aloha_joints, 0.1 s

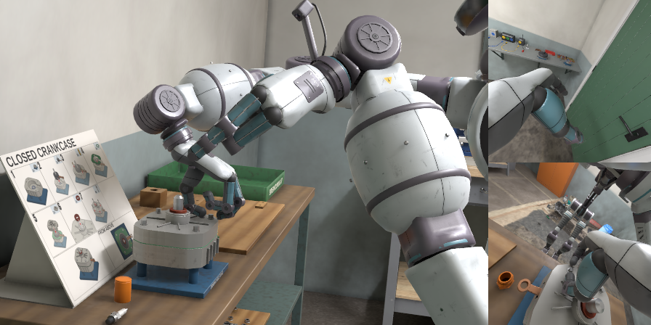R joints 120 16 -100 77 127 -101 -121, 672 32 981, 0 2 -100, -100 -3 0, 8, tips 24 38 133, 26 79 135, 9 54 92. L joints 37 56 33 139 25 -115 109, 532 589 1231, 79 5 -61, 9 -100 4, 68, tips 21 2 153, 21 -118 155, 9 -54 93. Torso joints 439. Base. Camera 272 1553 1380, 21 -96 -17, -97 -23 7
[0.637, 0.979, 0.579, 2.420, 0.438, -2.011, 1.894, 0.57, 0.021, 0.002, 0.153, 0.021, -0.118, 0.155, 0.009, -0.054, 0.093, 2.097, 0.281, -1.737, 1.345, 2.217, -1.766, -2.108, 0.07, 0.024, 0.038, 0.133, 0.026, 0.079, 0.135, 0.009, 0.054, 0.092, 0.439, 0.000, 0.000, 0.000]

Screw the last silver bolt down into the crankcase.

[0.639, 0.980, 0.576, 2.422, 0.439, -2.012, 1.896, 0.57, 0.021, 0.002, 0.153, 0.021, -0.118, 0.154, 0.009, -0.054, 0.093, 2.109, 0.245, -1.752, 1.336, 2.171, -1.844, -2.236, 0.02, 0.024, 0.042, 0.133, 0.026, 0.074, 0.135, 0.009, 0.054, 0.093, 0.440, 0.000, 0.000, 0.000]
